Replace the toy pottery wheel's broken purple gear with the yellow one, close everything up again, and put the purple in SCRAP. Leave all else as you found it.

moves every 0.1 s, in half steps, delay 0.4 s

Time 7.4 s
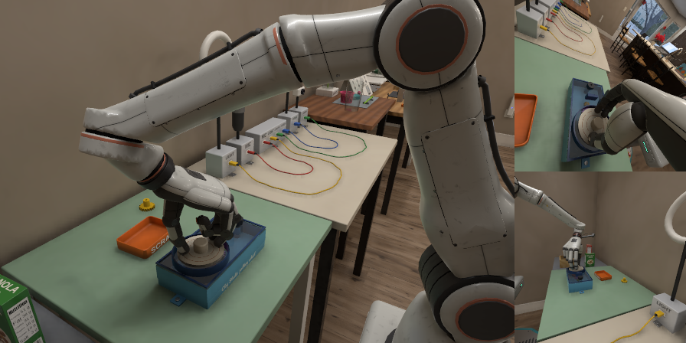C525 R474605391498600503585500553048t521532677i533601678m509601678r486557594l470556585e544504349

R500496500i500495500m500494500
Rt500504500i500495500m500494500
Rt500504500i500495500m500494500
R503500500t500504500i500495500m500494500
Rt500504500i500495500m500494500
Rt500504500i500495500m500494500
Rt500504500i500495500m500494500
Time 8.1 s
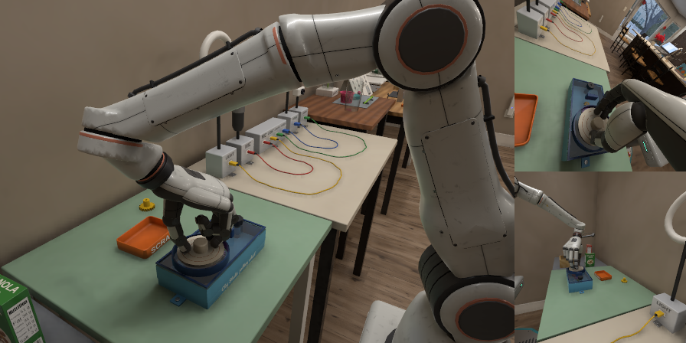C525 R473604391498600503585500553037t521537677i533595678m509594678r486557594l470556585e544504349

Rt500504500i500494500m500499499
Rt500499500i500494500
Ri500497500
Rt501519495i499492497m499488496r500500498l500500498
Rt503534488i497487494m499482493r500500496l501500496
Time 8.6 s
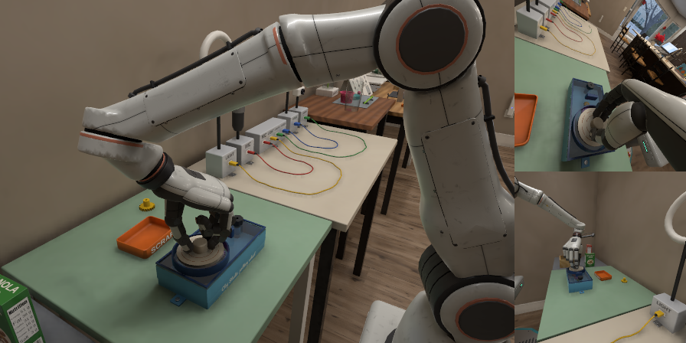C525 R473605391498600503585500553024t522542677i533587678m509587679r486557594l470556585e544504349

Rt504537487i497485494m499482493r500500496l501501496
Ri497484494r500500496l501501496
Rm498482492r500500496l501501496
Rt503535487m498481492r500500496
Rt503536486i497483493r500501496l500501497
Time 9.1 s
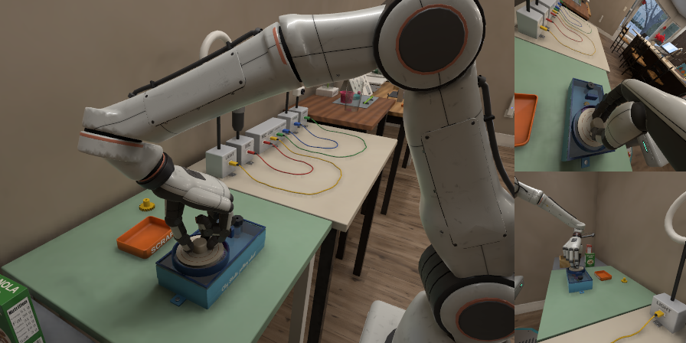C525 R473605391498600503585500553019t522544677i534583678m509585678r486557592l470556583e544504349

Rr500501496l500501497
R501496501
R501490501r499501496l500501497
R503482500
R503476500t504537485i496482493m499480490r499502498l500501498
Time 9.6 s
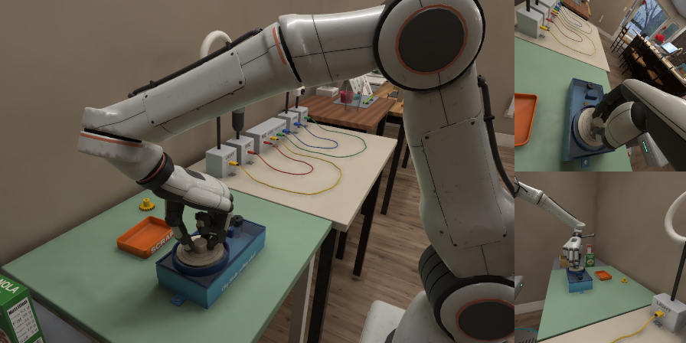C525 R473605391498600503585500553018t522545676i534583678m508585678r486557585l470557577e544504349

R500472500t504542483i496480492m499477489r500502499
R501480499t505546479i495477490m499475487r500502499
R503496500r500502499
hold
hold
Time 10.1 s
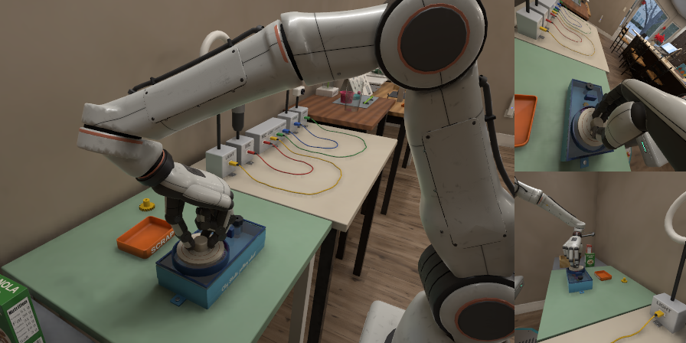C525 R473602391498600503585500553018t522545676i534583678m508585679r486559581l469559573e545503349

R501484501t504543481i497478491m499477488
R503470503t503537486i497482493m500480491
R517462517500502500500t503532488i497484494m500483492
R531466537500504500500t502529490i497486495m501484493
R549480558499508501500t502527491i497486495m500485493
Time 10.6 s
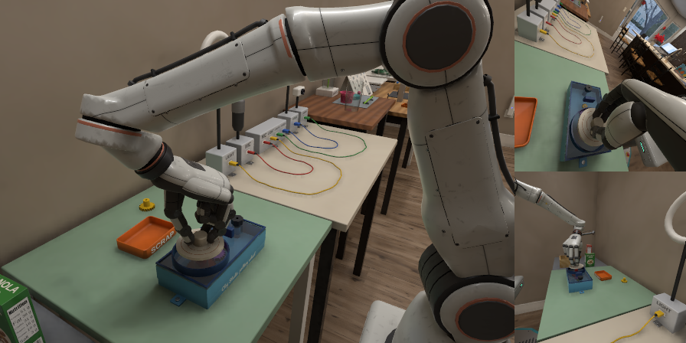C525 R473600391498600503585500553017t522546676i533583678m508585679r486561580l469559573e545503348

R563492575500510500500t501525492i497487495
R567506583500512500500t501524492i497488496
R567514583501512499500i498489496m500486494
R567522583501512499500t501524492m500487494
R567526580501514499500t501523493
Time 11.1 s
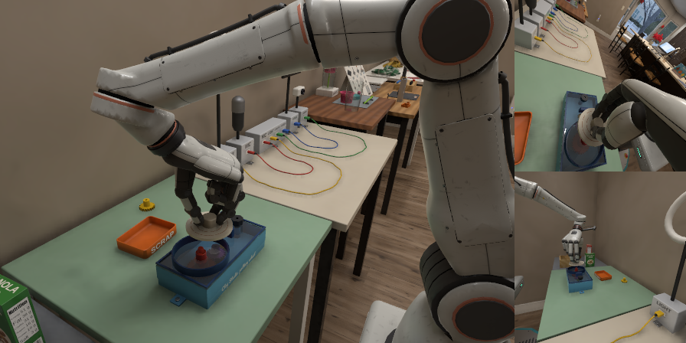C525 R479593399498600503587501550018t522545676i534583678m509585679r486561580l469559573e551501350

R566534578501514499500
R562542574501514499500t501522493
R557556570501512499500i497490496
R550566560501510499500
R534562540504508499500
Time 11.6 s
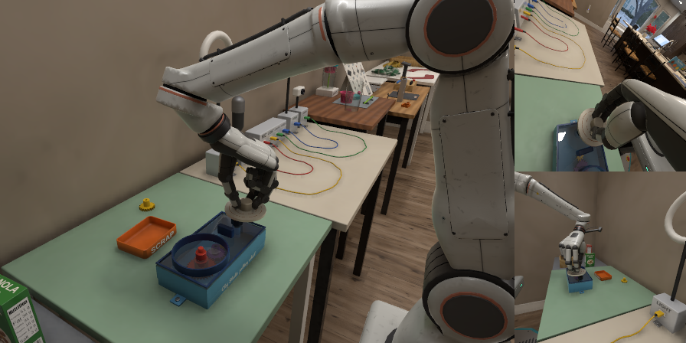C525 R498597422498600502592501540018t521545676i534583678m509585679r486561580l469559573e556500355

R518558521
R507544507503502500500
R503530500
R501514499
hold
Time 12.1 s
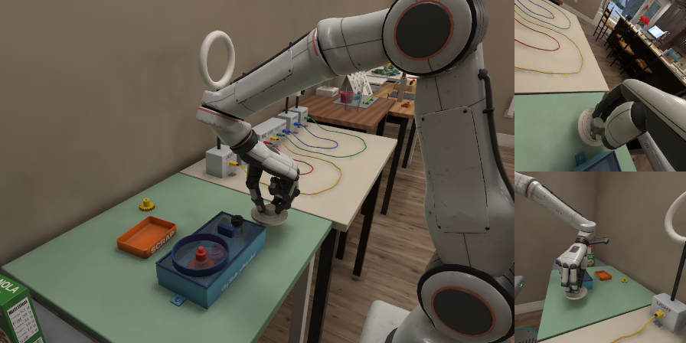C525 R512612439499600502595501530019t521544676i534583677m509585679r486561580l469559573e553503363

hold
hold
hold
hold
R500498497
hold
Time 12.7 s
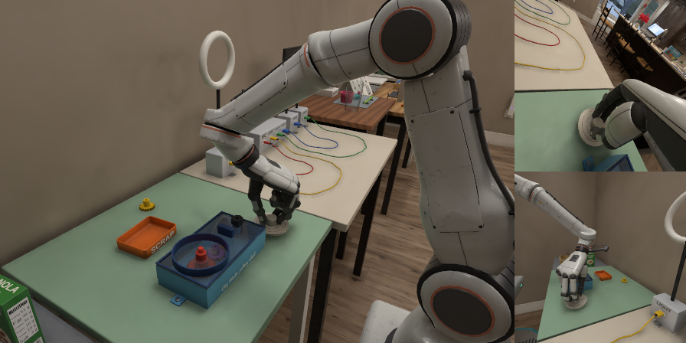C525 R512620440499600503596500529019t521544676i534583677m509585679r486561580l469559573e551504366

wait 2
R503502500
R501506499
R501508499
R501510499
R503510500
R501510499
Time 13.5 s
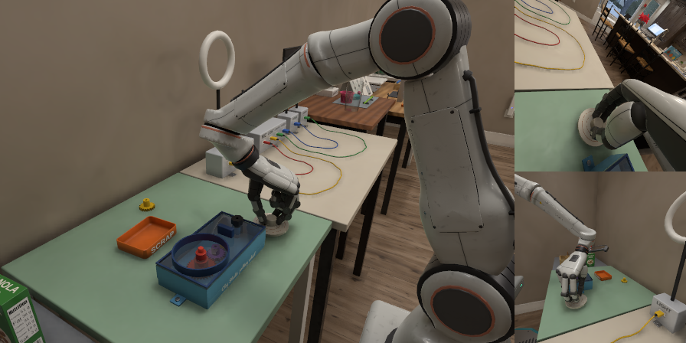C525 R512620440499600503596500529019t521544676i534583677m509585679r486561580l469559573e551504366

R501498499
hold
hold
hold
hold
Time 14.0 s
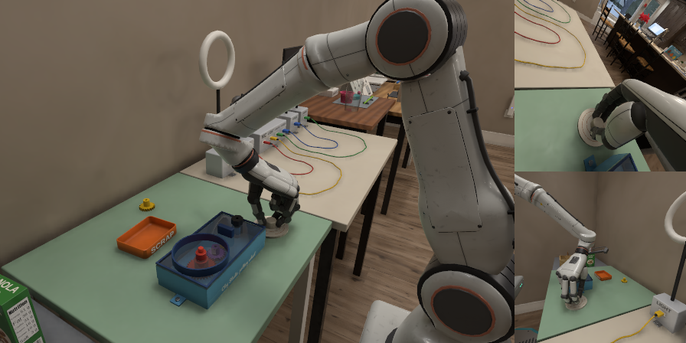C525 R512622440499600503596500529019t521544676i534583677m509585678r486561580l469559573e550505366

hold
Rt501516496i498493498m499491497
Rt500505499i500498499m500497499
Rt500499500i500501500m500501500
Rt500499500i500501500m501501500
Rt500498500i500502500m500502500
Rt500498500i500502500m500502500
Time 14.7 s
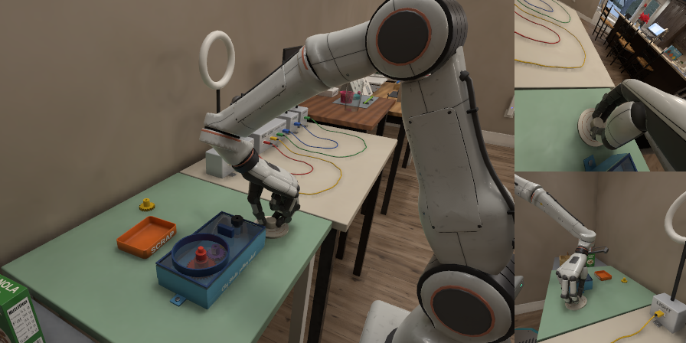C525 R512622440499600503596500529019t521544676i534583677m509585678r486561580l469559573e550505366

Rt500494500i500508500m500509500r500499502l500499502
Rt500493500i500511500m500510499
Rt500496500i500509500m500507499r500497509l501497507
Rt500499500r500498506l501498505
Rt500501500
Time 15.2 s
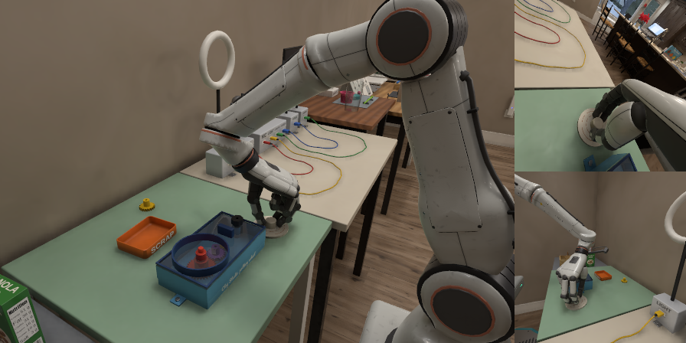C525 R512622440499600503596500529024t521541677i534585678m509588679r486561580l469559573e550505366

Rt500501500r500500503l500500502
R501496499l500500502
R501486499r500500503l501500502
R500474500r500500503l501500502
R497466497500502500500r500500503l501500502
R492460491499508499500l500500503
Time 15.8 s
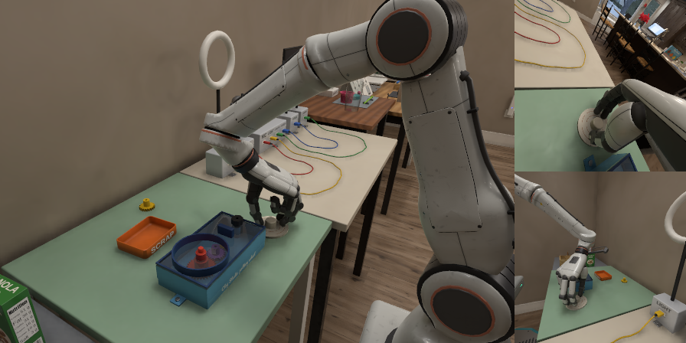C525 R512622440499600503596500529039t521536677i534596678m509596678r486558588l469556579e550505366

R476452476499520499500r500499502
R458446460499532499500
R444448449497542500500
R438456443494548500500
R438468443494544500500
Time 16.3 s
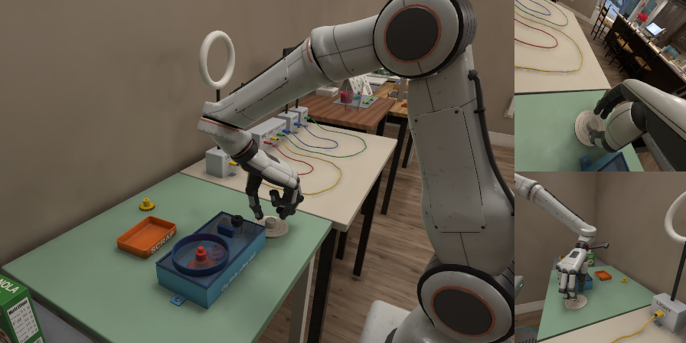C525 R512615439499600503597500526039t521536677i534596678m509596678r486558592l470556583e552504364

R444482446497536500500
R459494459497522500500
R476502476497512500500
R489504489
R499500496
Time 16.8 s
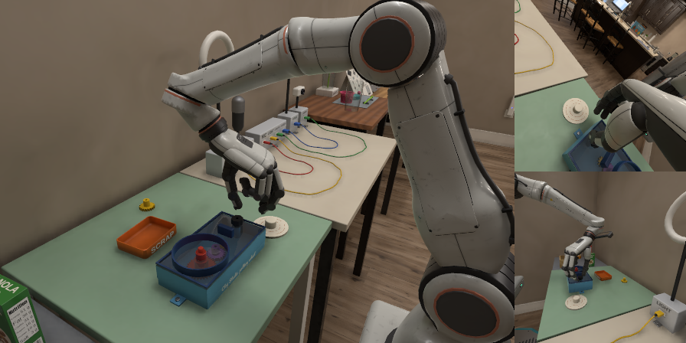C525 R497602425500600501599500489039t521536677i534596678m509596678r486557594l469556584e544507367

hold
hold
R503506509500500503500
R506514514
R506520511
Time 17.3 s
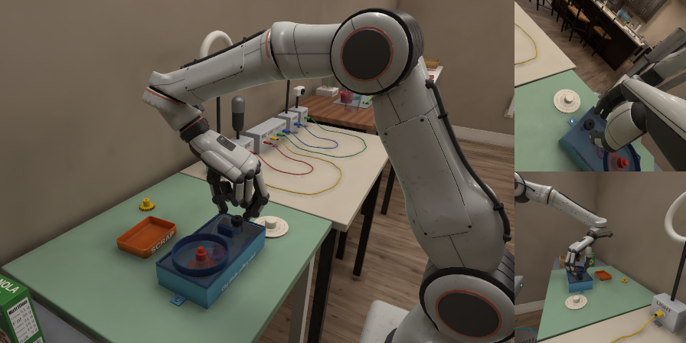C525 R490602419501600500597499477039t521536677i534596678m509596678r486557594l469556584e539510367

R503522506
R503520503
R503516500
hold
R501500499
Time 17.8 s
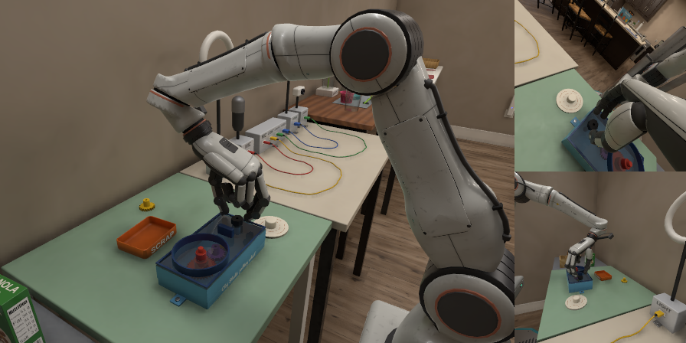C525 R491605421500600500597500477039t521536677i534596678m509596678r486557594l469556584e539510369

hold
hold
Rt500506500i500496500m500495500
Rt500512500i500490500m500489500
Rt500512500i500489500m500488500
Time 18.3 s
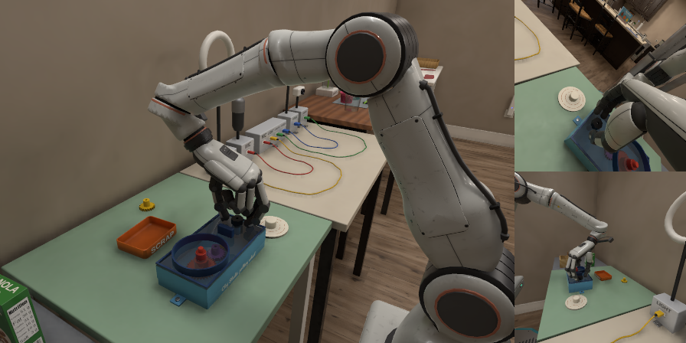C525 R491609422500600500597500477039t521536677i534596678m509596678r486557594l469556584e538511369

Rt500501500i499500500m500499500
Rt501506497i499501499m500500498r500500498l501500499
Rt502517494i498496498m499495496r500500496l501500496
Rt503526491i498489497m499489495r500500496
R503498500r500500496l501501496
Rt502525492i499491497r500500496l501501497
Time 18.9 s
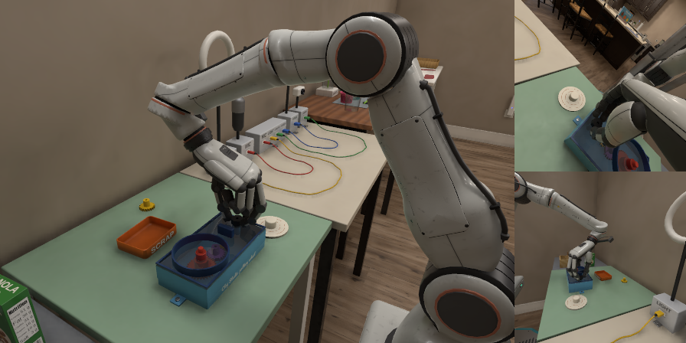C525 R491609422500600500597500477024t521544677i534589678m509588678r486557594l469556584e538511369

Ri499491497m500491497r500500496l501501497
Rr500501496l500501497
Rr499501496l500501497
Rr499501496l500501497
R503498500500496500500
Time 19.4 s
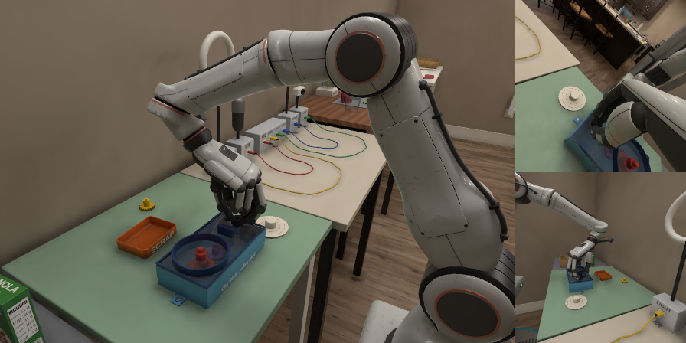C525 R491609422500600500597500477019t522547676i533587677m508586676r486557587l470557579e538511369

R503498500500486500500r500501497l500501497
R504498499500480500500
R504498499500478500500
R504498501500466500500r499502499l500500499
R504498501500442500500
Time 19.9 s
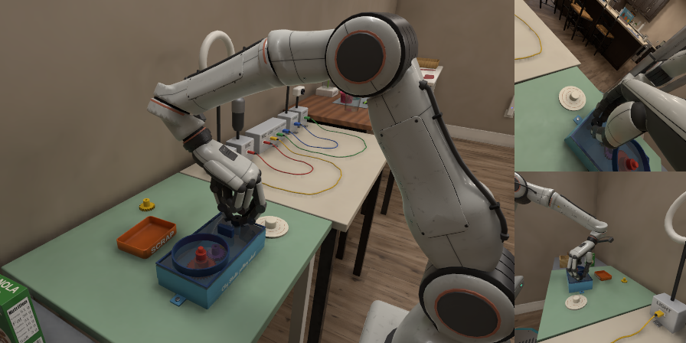C525 R491609422500600500598500480018t522547676i533587677m509586676r486558582l470558574e538511369

R504498501500418500500
R504498501501404501500r500502499
R504498501501394501500
R504500501501392501500
R504500501501394501500
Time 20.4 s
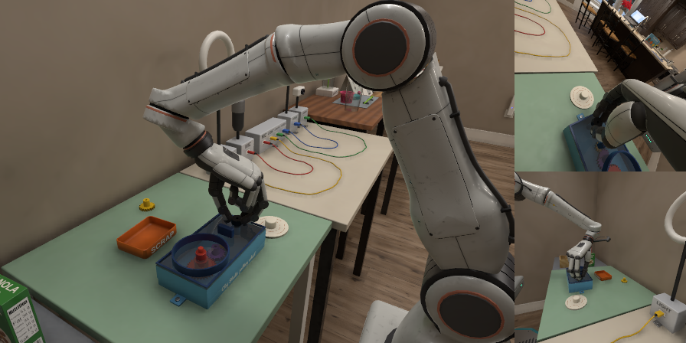C525 R490609421500600499598501519018t522547676i533586677m509586676r485560580l469559572e542507364

R504500501501396501500
R503500503501402501500t500524492
R503500503500410503500
R503500503501434504500
R503500503501466504500
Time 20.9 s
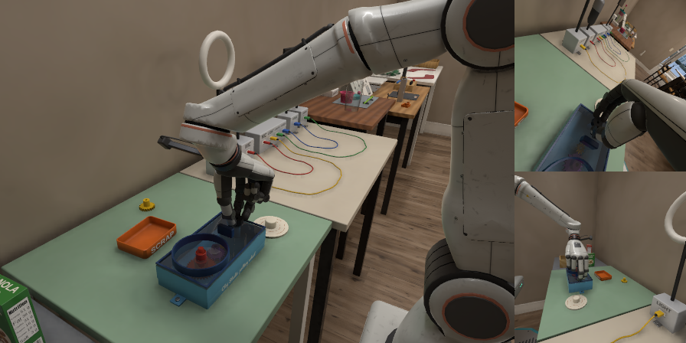C525 R490608421500600499537501593018t523547676i533586677m509586676r486561579l469559572e563498350

hold
hold
R500500508507500501500t499520493i499493498m500494497
R501498513511500503500t500508498i500497499m500498499
R510496521511500503500t500501500i500501500m500501500
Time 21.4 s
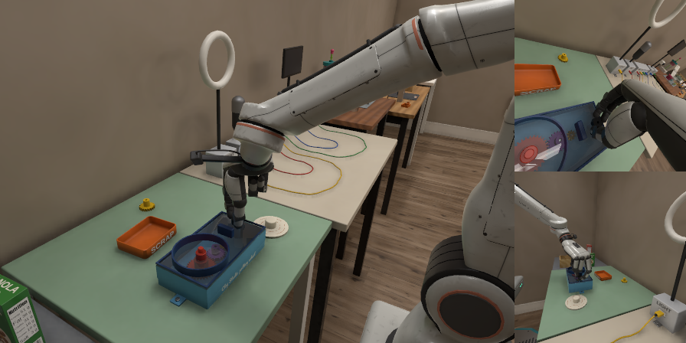C525 R491608421500600499479501598018t523547676i533586677m509585676r486561579l469559572e580496341

R518496533511500503500t500501500i500503501m500503501
R519500540t499504499i500505501m500504501
R510502541t499508498m500504501
R491500540t502511498
R476498532t505511498i500499500
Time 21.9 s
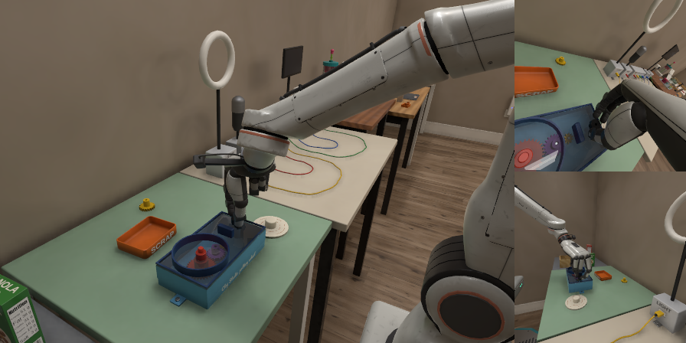C525 R492607423498600506479494598026t524537678i533585676m509584675r486561579l469559572e581496340

R465498515t506509498
R460498497t507505499
R470498479
R486498469t501498500
R503500466t498494501i500501500m500501500r500499502l500499502
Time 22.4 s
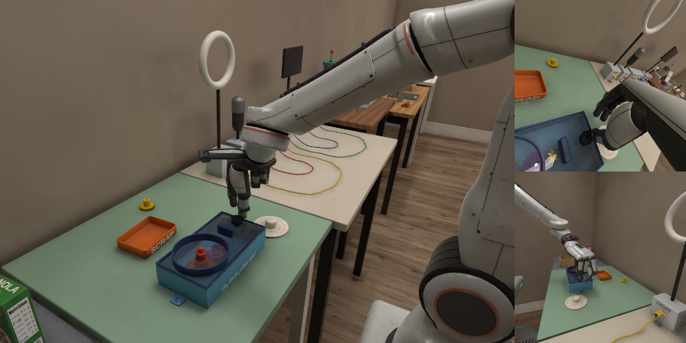C525 R491608433498600507479492597023t519545676i533589677m509589677r486561579l469559572e578496343

R514500469500500500500t497492501
R527500479t495489502r501499502
R535502490t492488502r500499502l501499502
R537502503t488488502
R538506516t484490502
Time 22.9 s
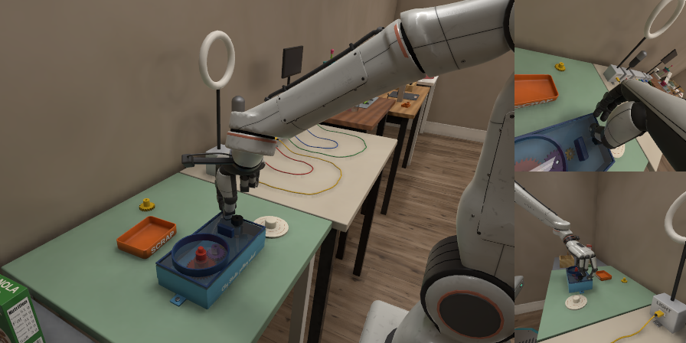C525 R486607426497600509479491597018t528550674i533588677m509589677r486560580l468559573e576496344

R529508530t483498500
R511504537t490506499
R493500535t497508499
R480498528t501507499
R470498513t504506500
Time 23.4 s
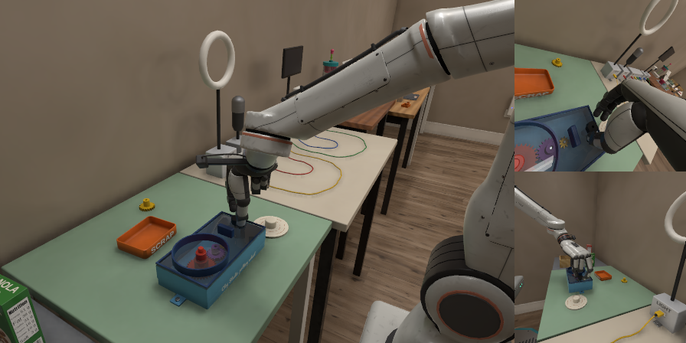C525 R493607425498600508480492598038t520531677i533589677m509590677r486559583l469557575e582496340

R463498497t507506500
R470498479t509503500
R483500466t510498501
R502502462t508494502
R516502465t505489503
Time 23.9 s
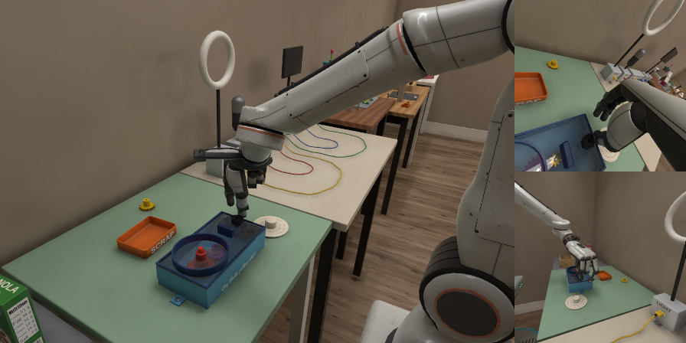C525 R489608433498600508479492597026t512543675i533589677m509590677r486559583l469557575e576496344

R528502475t501486503
R535502488t496486503
R537502500t491486502
R535506513t488489502
R529508527t486496500
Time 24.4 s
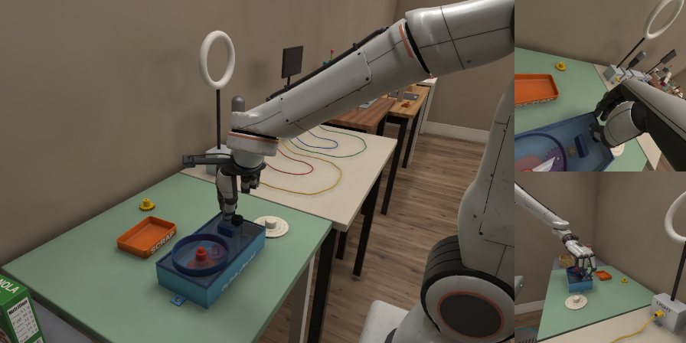C525 R486607425497600509479491597019t530550675i533589677m509590677r486559583l469557575e577496343

R512502535t488505499
R494500537t492511498
R480498531t497513498
R467498515t502514498
R462498498t506512499
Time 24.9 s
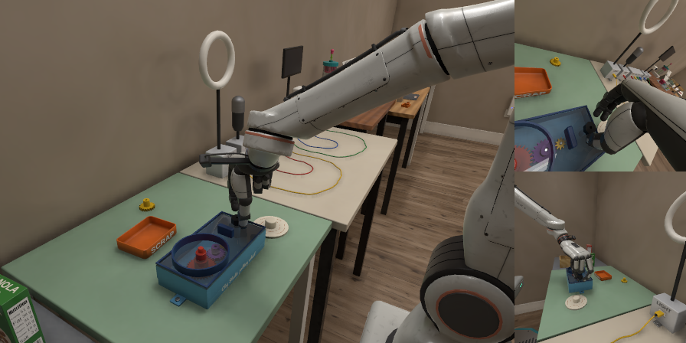C525 R494608427498600508479492598041t522527678i533589677m509590677r486559583l469557575e581496340

R469498477t510507500
R482500465t510501501
R500500463t508496502
R516502468t505491502
R528500475t501487503
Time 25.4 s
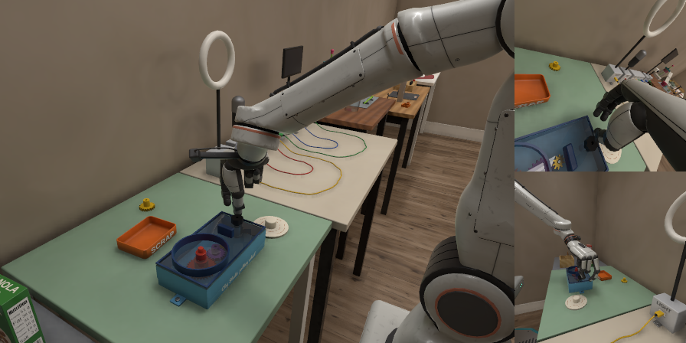C525 R487607432498600508479492597021t515547674i533589677m509590677r486559583l469557575e575496345

R535502488t496486503
R538504502t491485503
R537506514t487486503
R531508526t482489502
R522512534t480497500
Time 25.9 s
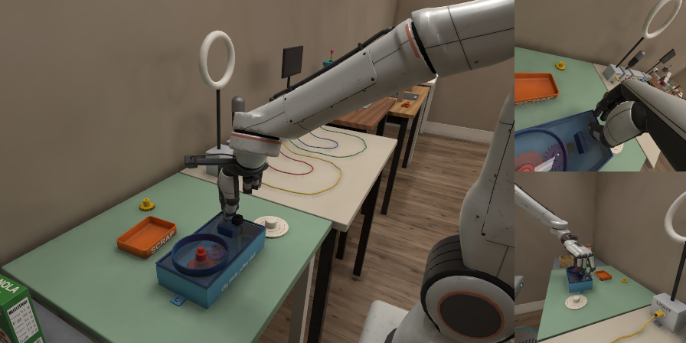C525 R488607424497600509479491597019t533550674i533589677m509590677r486559583l469557575e579496342

R501508538t483510498
R480500534t492515497
R467498515t499514498
R465500496t504510499
R472500477t506505500
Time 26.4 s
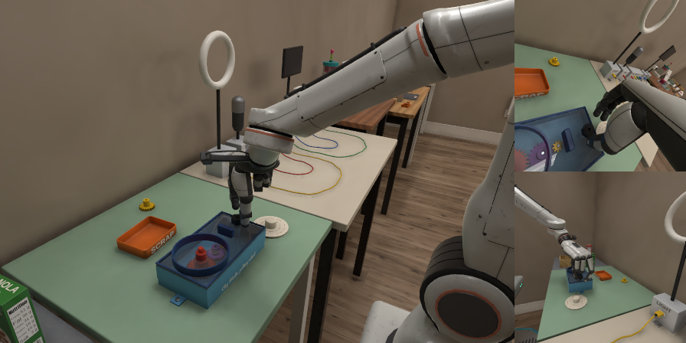C525 R493607429498600507480492598042t518526678i533589677m509590677r486559583l469557575e581496341

R485500467t507500501
R503500463t507496502
R517502466t505491502
R528502475t500487503
R534502486t496488502
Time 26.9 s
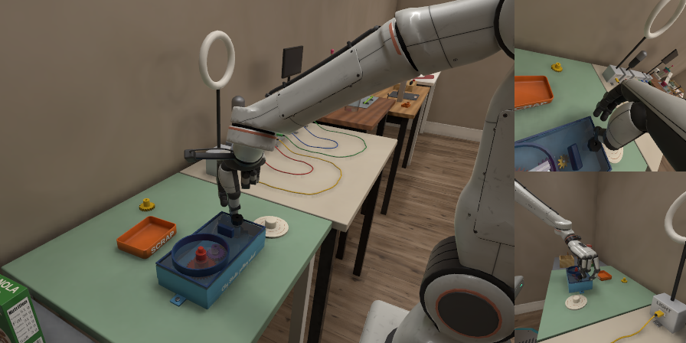C525 R485607430498600508479492597019t517549674i533589677m509590677r486559583l469557575e575496345

R526504495t491490502
Rt491498500
R504502501t494502500
R504500501t496505499
Rt498505499i501502501m500501501r500498511l501498509
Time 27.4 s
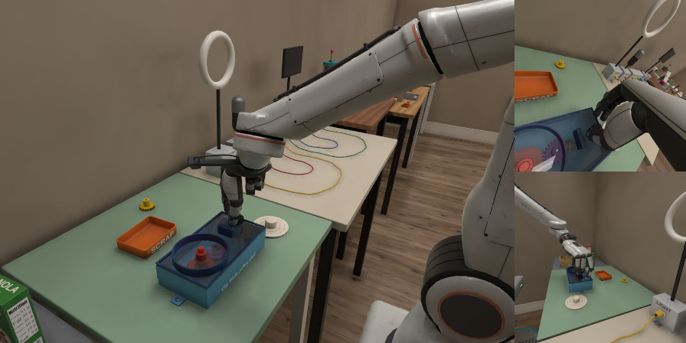C525 R489607423498600509480491597032t527537677i533589677m509590677r486559583l469557575e580496341

R503500497496500499500t501505499i501499501m500497501
R503502494490500499500t503505499i500498501l501499508
R501502493489500497500i500496500m500496500
R500500492490500499500i500495500m500495500
R501500493494500500500t501503500i500499500m500499500
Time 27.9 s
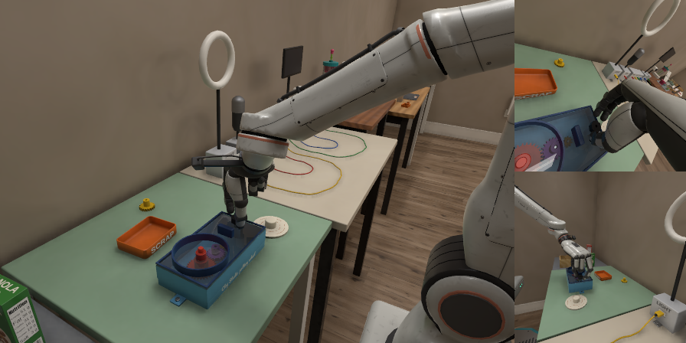C525 R490607423498600508479492597034t518535677i534590677m509591677r486557588l469556580e581496341

R501498499497500500500t501508499i499497499m500498499r500500497l500500498
Rt501513497i499496498m500496497r500500496l501500496
Rt501514497i499494498m500494498r500500496
Rt501513497i499493498m500493498r500500496l501501496
Rr500500496l501501496
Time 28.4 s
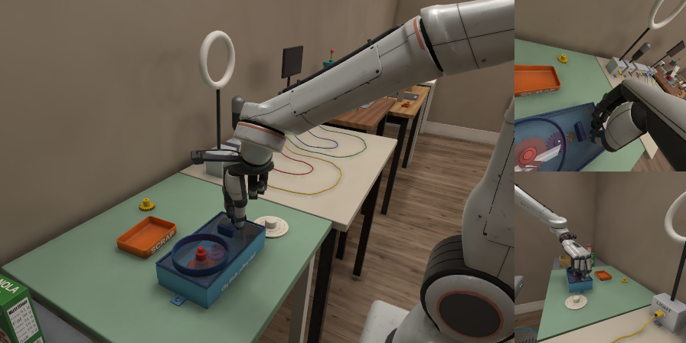C525 R491608421499600500479500598025t521540676i534586678m509586678r486557594l470556585e581496341

Rr500500496
Rr500501496l500501497
Rr500501496l500501497
R501496499
R501492499t501513497r499501496l500501497
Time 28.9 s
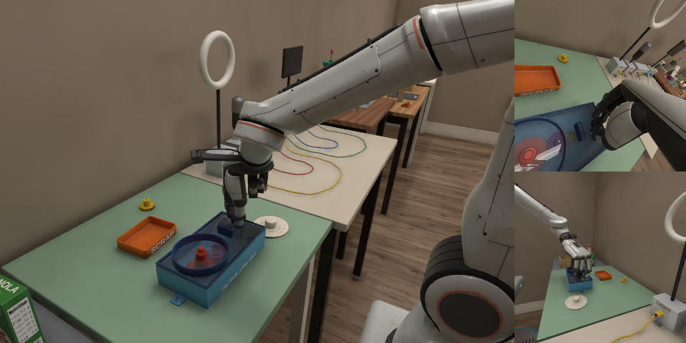C525 R491608421500600500479500598020t522543676i533584678m509585678r486557587l470556578e580496341

R500492500
hold
Rr500502498l500501499
R503500500
R503498500
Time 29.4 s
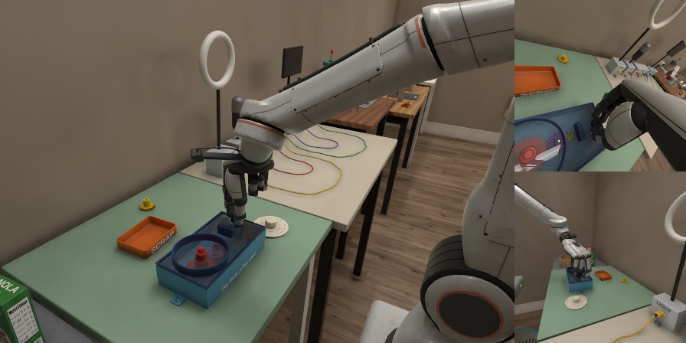C525 R491607421500600500479500598020t522543676i533584678m509585678r486558582l470558574e581496341

R501488499
R501476499500502500500
R509474480500510500500
R522480453500520500500
R532492430501534499500
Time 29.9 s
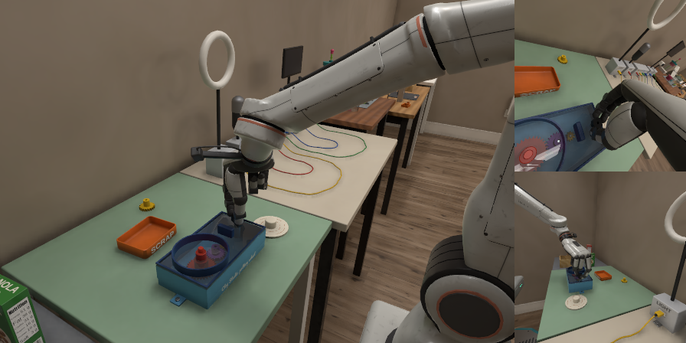C525 R491606421500600500479500598020t522543676i533584678m509585678r486560580l469559573e581496341

R539506417500548497500
R539518414499554499500
R536526420499554499500
R536540422497554497500
R532552430496550496500
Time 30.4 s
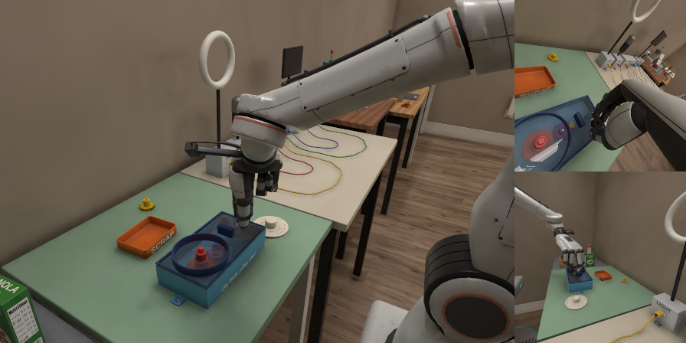C525 R496602409499600501500499600020t522544676i533584678m509585678r486560580l469559573e588497338

R524556448496540496500
R513554470497526497500
R507544487496514499500
R503530497
R501516501
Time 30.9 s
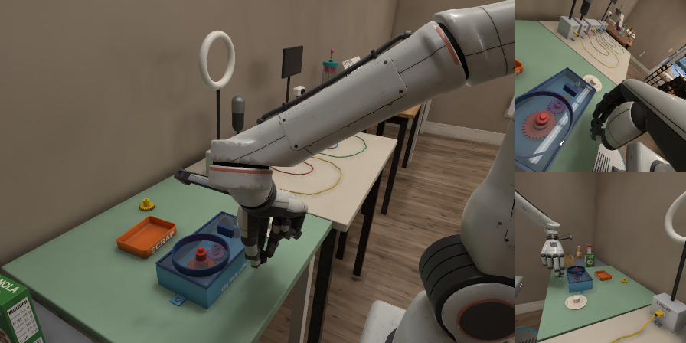C525 R505612389499600501547499588020t522544676i533584678m509585678r486560580l469559573e584496341

hold
hold
R503498500
hold
R501502501
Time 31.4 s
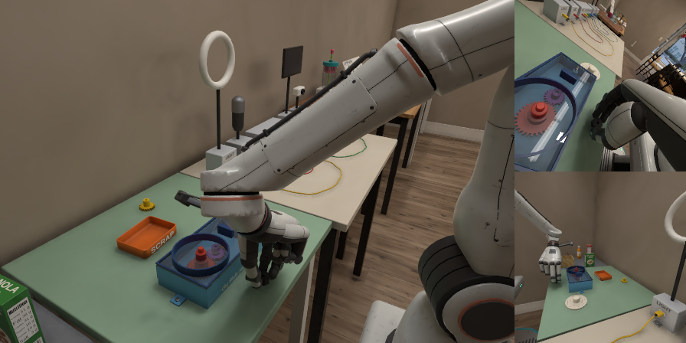C525 R506621386500600500555500584020t522544676i533584678m509585678r486560580l469559573e575496343

R500508500
R500510500
R501510501
R501510501
R500510500
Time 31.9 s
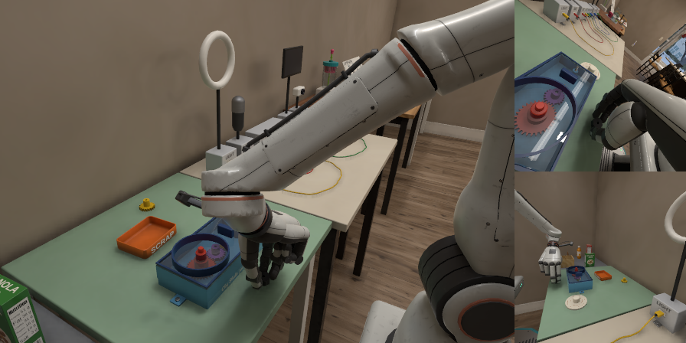C525 R506621386500600500555501584020t522544676i533584678m509585678r486560580l469559573e575496343

R500498500
hold
hold
hold
hold
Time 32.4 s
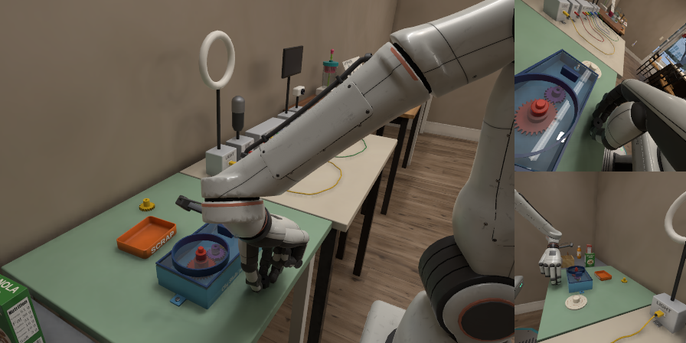C525 R506623386500600500555500584020t522544676i533584678m509585678r486560580l469559573e573496343

hold
Rt500509498i500496499m500495498r500501500
Rt500503500i500499500m500498500
Rt500499500i500501500m500501500r500499500
Rt500499500i499502500m500501500r500499500
Rt500498500i500502500m500502500
Rt500498500i500503500m500503500
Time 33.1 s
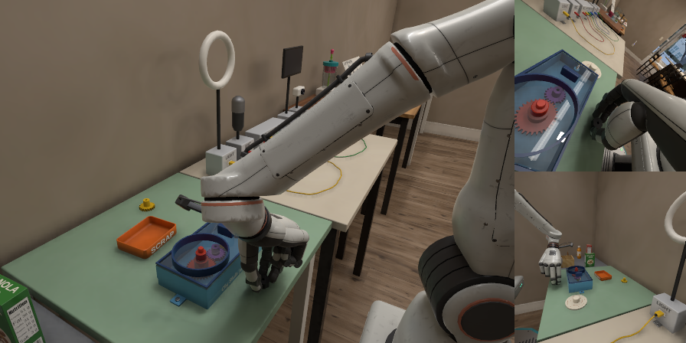C525 R506623386500600500555500584020t522543676i534584678m509585678r486560580l469559573e573496343

Rt500497500
Rt500498500i500504500m500504500r500500502l500499502
Rt500501500m500504500r500497504l500500504
Rm500503500r500498508l500499505
Ri500501500l502496505
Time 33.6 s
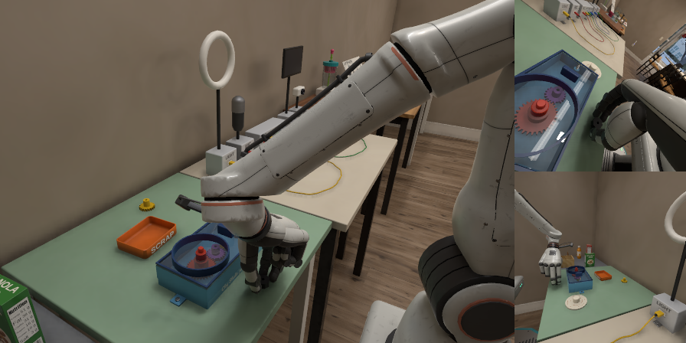C525 R506623386500600500555500584025t521541677i534587678m509587678r486559580l469559573e573496343

Ri500501500r500500504l501497506
R501498501r500500503l500500504
R503486500r500500503l500501504
R500474500l501500503
R497464503r500500503l501499502
